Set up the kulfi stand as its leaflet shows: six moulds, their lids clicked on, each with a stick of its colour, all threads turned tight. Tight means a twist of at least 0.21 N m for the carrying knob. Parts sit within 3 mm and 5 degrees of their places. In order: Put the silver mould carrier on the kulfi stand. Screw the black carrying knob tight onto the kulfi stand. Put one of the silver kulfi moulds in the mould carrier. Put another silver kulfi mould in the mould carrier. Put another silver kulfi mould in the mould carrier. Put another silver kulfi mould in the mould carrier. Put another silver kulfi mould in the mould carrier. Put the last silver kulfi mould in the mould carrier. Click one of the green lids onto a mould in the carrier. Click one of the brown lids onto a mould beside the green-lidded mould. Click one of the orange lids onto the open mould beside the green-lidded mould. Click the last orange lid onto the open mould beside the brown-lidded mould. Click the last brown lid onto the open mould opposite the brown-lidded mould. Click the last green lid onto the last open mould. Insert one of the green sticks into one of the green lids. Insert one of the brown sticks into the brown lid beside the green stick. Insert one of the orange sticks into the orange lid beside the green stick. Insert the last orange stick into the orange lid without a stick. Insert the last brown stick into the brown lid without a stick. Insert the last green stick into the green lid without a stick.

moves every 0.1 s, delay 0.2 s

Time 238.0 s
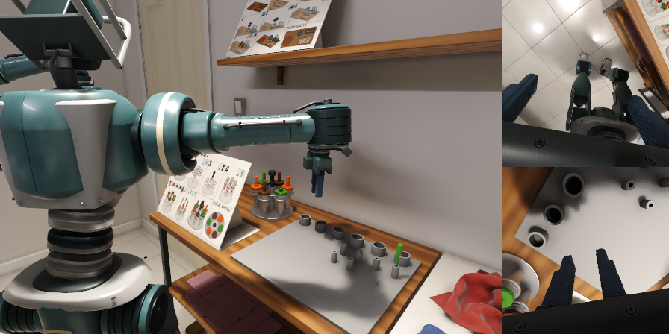C516 R555587459500600500509500400027e539522388 L368536475499600500600501492110e297498460

R539504460500504500500
R539504460500504500500
R538504460499504500500
R539504459499504500500e495500488
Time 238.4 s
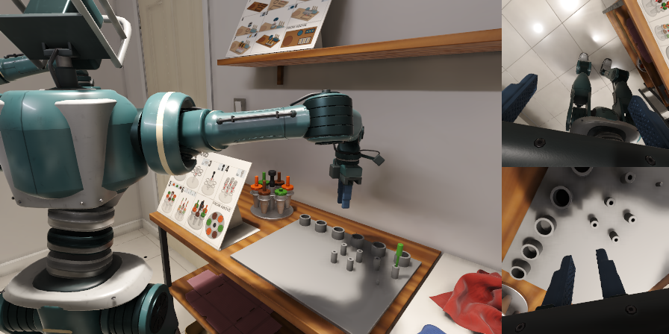C516 R571589441500600500503500400027e536518378 L368536475499600500600501492110e297498460

R538505460500504500500
R538505460500504499500
R536506463500503499500
R528507471500503500500
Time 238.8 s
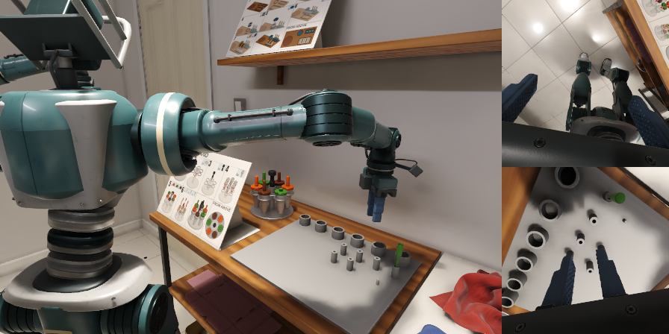C516 R586591424499600500497500400027e534517373 L368536475499600500600501492110e297498460

R519507481
R509505491499501499500
R503502497
hold
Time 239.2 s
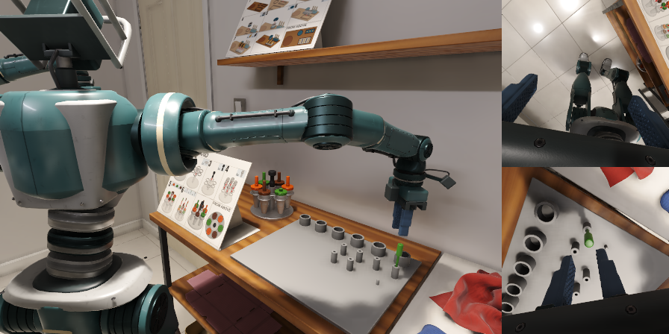C516 R597594412499600500494500400027e535519374 L368536475499600500600501492110e297498460

hold
R501510498501500501500
R501520497502500501500
R501524498502500501500
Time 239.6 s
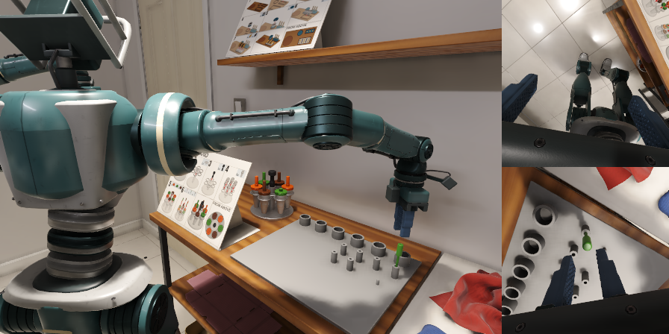C516 R597594412500600500494500400027e535519375 L368536475499600500600501492110e297498460

R501522499
R501519499501500500500
R500516500
R500510500
